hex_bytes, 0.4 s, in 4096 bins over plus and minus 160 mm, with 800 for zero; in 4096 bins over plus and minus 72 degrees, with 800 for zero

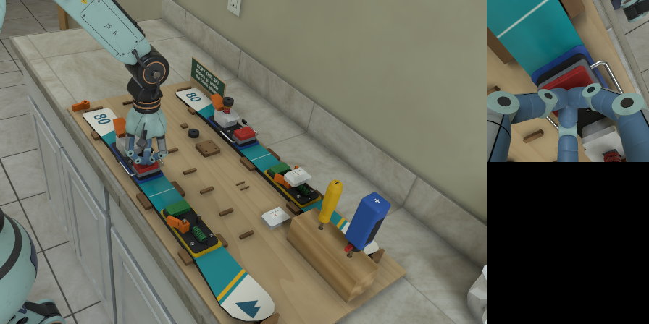R -142 683 831, 0 100 0, -90 0 44, 0, tips 0 -7 141, 6 3 142, -6 3 142. Base. Camera 750, 8 62 78, 99 -13 0

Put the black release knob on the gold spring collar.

803804742800800800FFF8006FF8969458B88E76BD8B88E7800800800
